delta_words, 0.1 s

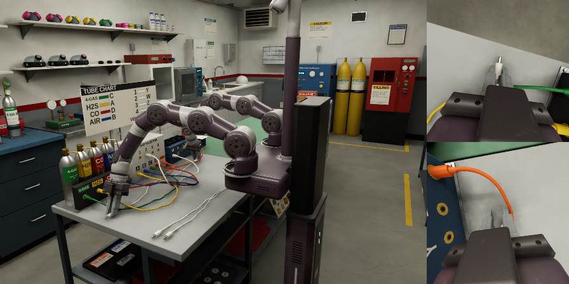R -111 603 1753, 18 91 38, 89 1 -46, 23. L -422 606 1102, -17 90 -39, -91 1 42, 14. Base. Camera 623, -1 28 96, 100 2 0

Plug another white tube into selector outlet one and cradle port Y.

R left 7 down 1 near 15 tipaway 0 open 1 L right 0 close 14 B500500500
